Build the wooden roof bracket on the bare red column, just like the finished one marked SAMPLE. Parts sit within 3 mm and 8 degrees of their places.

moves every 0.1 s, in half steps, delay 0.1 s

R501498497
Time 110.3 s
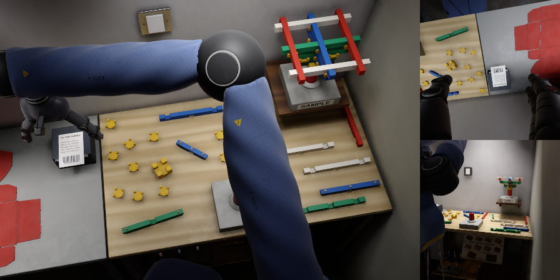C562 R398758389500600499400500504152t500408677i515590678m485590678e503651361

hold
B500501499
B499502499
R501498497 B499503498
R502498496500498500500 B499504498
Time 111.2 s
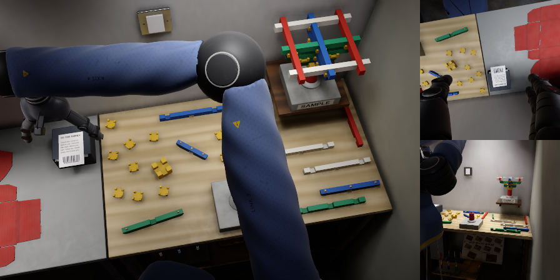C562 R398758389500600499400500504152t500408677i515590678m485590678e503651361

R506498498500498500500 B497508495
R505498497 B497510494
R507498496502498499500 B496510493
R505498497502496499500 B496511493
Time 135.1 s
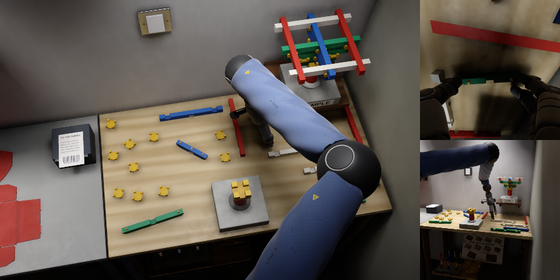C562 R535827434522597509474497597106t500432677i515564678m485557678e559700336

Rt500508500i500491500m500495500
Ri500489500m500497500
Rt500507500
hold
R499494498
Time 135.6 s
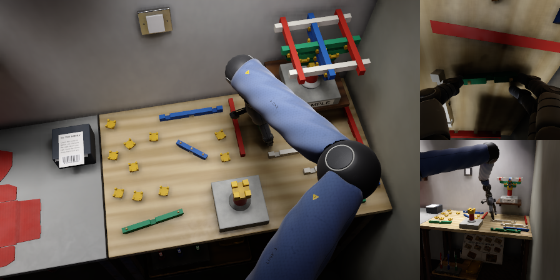C562 R535827434522597509474497597101t500435677i515564678m485552678e559700336

R499480498
R497462495500498500500e498480494
R489454472500486500500e515468479
R481452448500472500500e535460458
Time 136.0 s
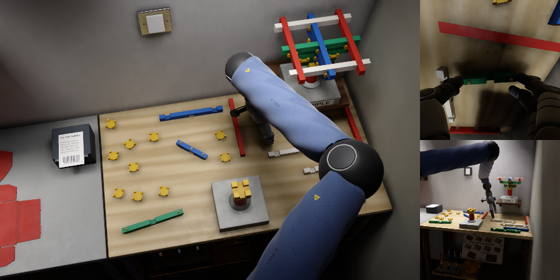C562 R535822433522597510472496596101t500435677i515563678m485552678e559697335

R480454437500466500500
R481456434500466500500
R479456435500464500500
R477458436498464501500
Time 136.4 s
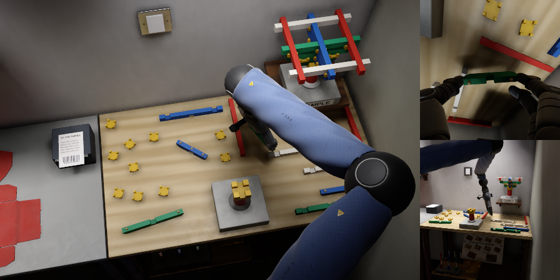C562 R532814422520597515452496588101t500435677i515563678m485552678e568688324

R477456436497466499500e534470449
R480456437497466499500e531468449
R480456437498466501500e533472445
R479456435498464501500
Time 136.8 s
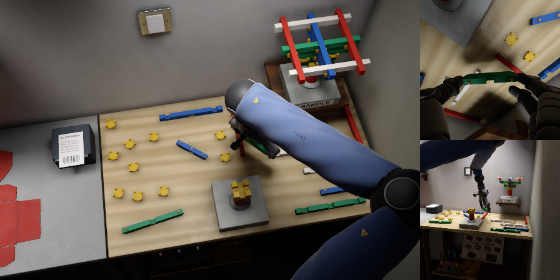C562 R527804406514597520428496570101t500435677i515563678m485552678e576681312

R479458435498464501500
R479458438497466499500
R477458436497466499500e527482446
R476458437498466501500e528482444
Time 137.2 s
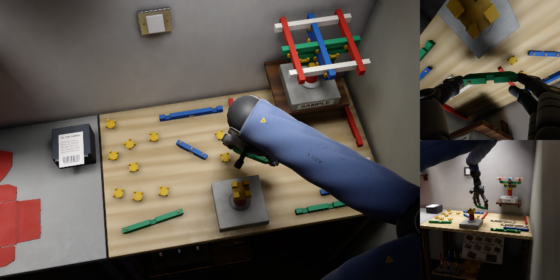C562 R522795393509597523413496549101t500435677i515563678m485552678e583676299

R475460435498466501500e528486444
R476464434498466501500e527492446
R478478433497464499500e528498448
R479490435497464499500
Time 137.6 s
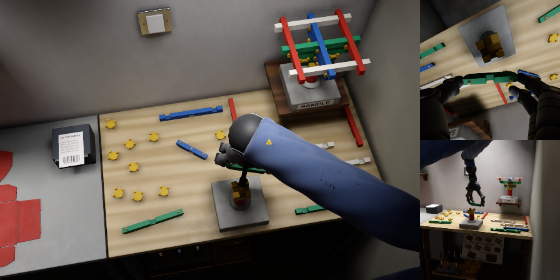C562 R517788379502597524403496524101t500435677i515563678m485552678e588671287

R483502449498466501500
R490508463498468501500
R495510477498476501500
R496506486500484500500
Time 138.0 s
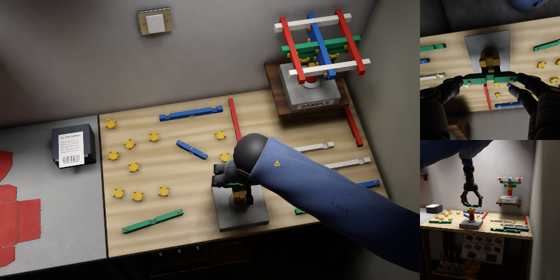C562 R515789369496597523400496500101t500435677i515563678m485552678e593673279

R496502493500492500500
hold
hold
R499496498
hold
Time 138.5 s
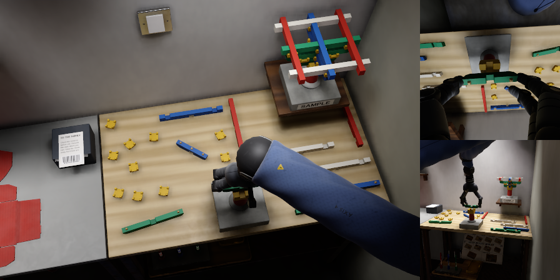C562 R514790368494597523400496494101t500435677i515563678m485552678e595675277

hold
hold
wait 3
R496500498
R494504499
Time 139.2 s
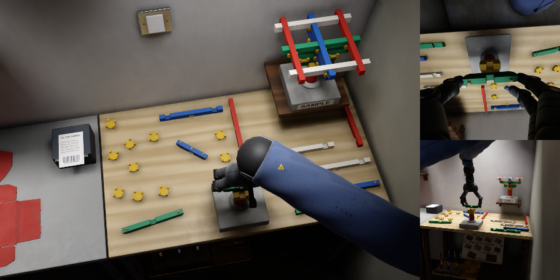C562 R514789368494597523400496495101t500435677i515563678m485552678e595675277

R494508499
R496508498
R496508498
R497508499e504506499
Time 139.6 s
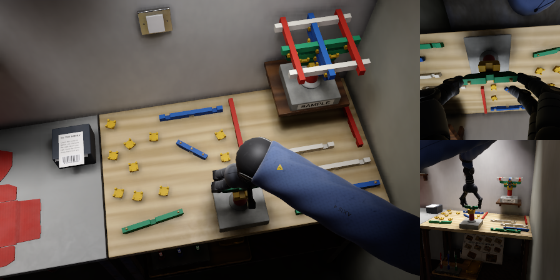C562 R514791367494597523400496495101t500435677i515563678m485552678e595676278

R497508499e506508498
R497506499e506508498
R498506497e507506496
hold
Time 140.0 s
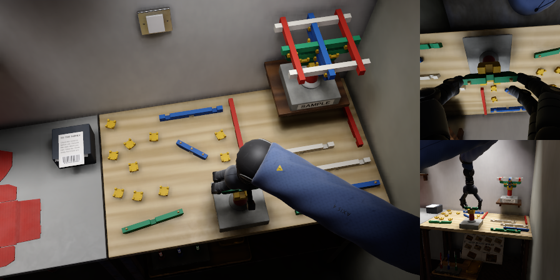C562 R514794368494597523400496495101t500435677i515563678m485552678e595677279

hold
R497498499
Rt500503500i500495500
Rt500499500i500501500
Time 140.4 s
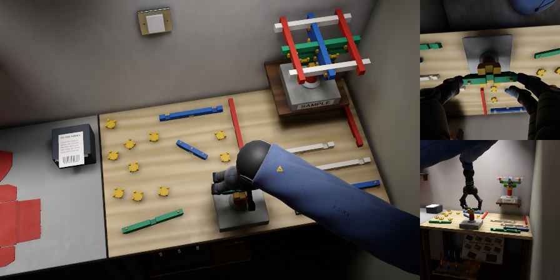C562 R514794367494597523400496495101t500435677i515563678m485552678e595676279

Rt500498500i500502500m500502500
Rt500497500i500503500m500504500
Rt500496500i500503500m500505500
Rt500493500i500508500m500514500
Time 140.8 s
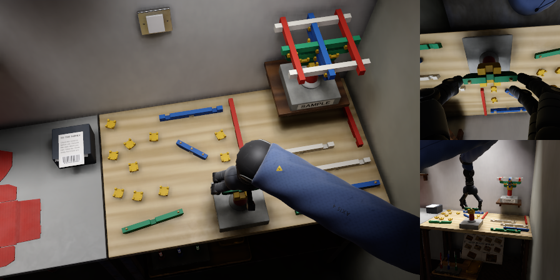C562 R514794367494597523400496495106t500432676i515566678m485554678e595676279

Rt500495500i500506500m500515500
Rt500498500i500502500
hold
hold
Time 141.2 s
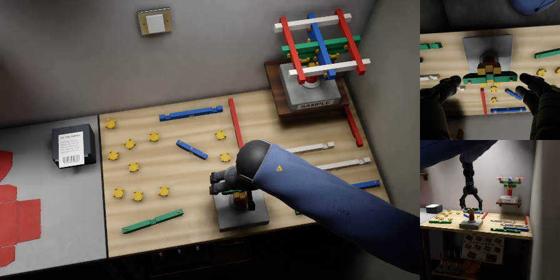C562 R514794367494597523400496495120t500427677i515571678m485569679e595676279

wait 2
R497488499
R497472499
R495470518500504500500
R494482549496512501500
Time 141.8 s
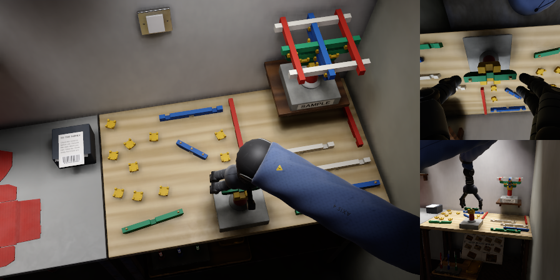C562 R514792368494597523400496495120t500428677i515571678m485570678e595676278

R476506570492516498500e452490581
R452530577492516498500e436492604
R433544572492514498500
R427550564493514500500
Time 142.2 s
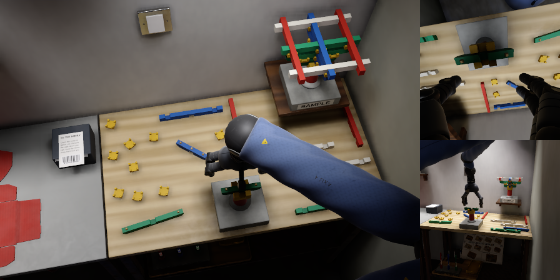C562 R509793381497598519400496505120t500428677i515571678m485570678e585673294

R428554561494516499500
R429556563494516499500e427530600
R428552561493516500500e425532594
R429548560493516500500e427538586
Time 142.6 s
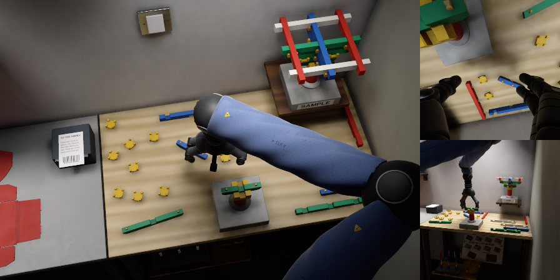C562 R495805395500599512401497516120t500428677i515571678m485570678e569677317

R437544553494516502500e435540573
R444536542494514502500
R454524532494514502500
R463518524494516502500
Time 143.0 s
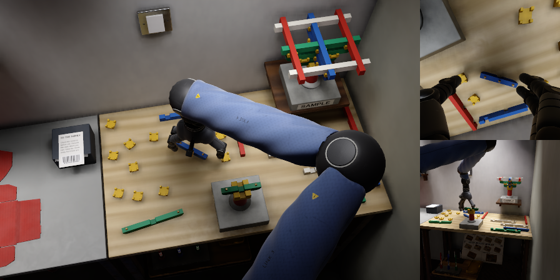C562 R481815407500600506404499528120t500428677i515571678m485570678e554684334

R475510516494514502500
R484506508494512502500
R491502504497508502500
hold
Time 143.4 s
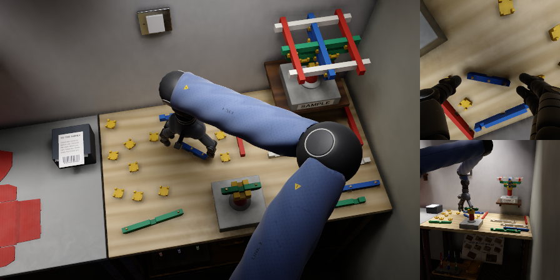C562 R476818411499600500408499538120t500428677i515571678m485570678e548689340

hold
hold
hold
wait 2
R502502496
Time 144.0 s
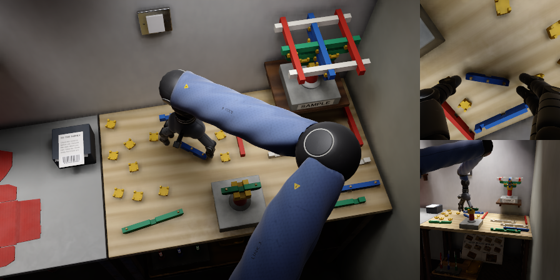C562 R475819411499600500408499539120t500428677i515571678m485570678e548689340

R507510496
R505526497
R499540498e492522513
R497532499e495522510
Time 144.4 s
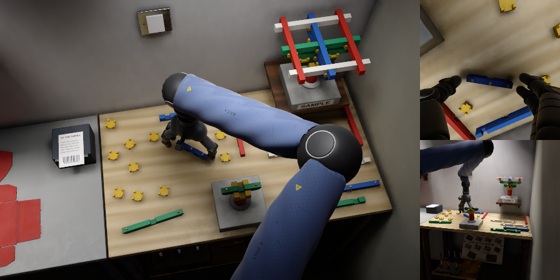C562 R477822411499600500408499539120t500428677i515571678m485570678e549691340

R497514499e497514507
R499502498e499508503
Re499506503
hold
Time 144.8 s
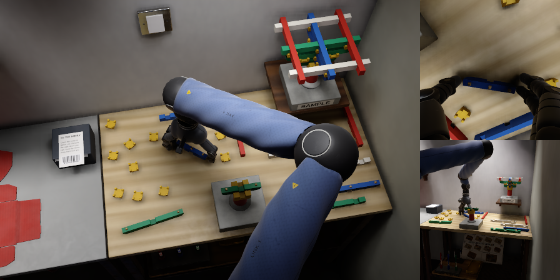C562 R477827411499600500408499539120t500428677i515571678m485570678e548693341

hold
hold
hold
Rt500510500i500491500m500493500
Rt500513500i500488500m500489500
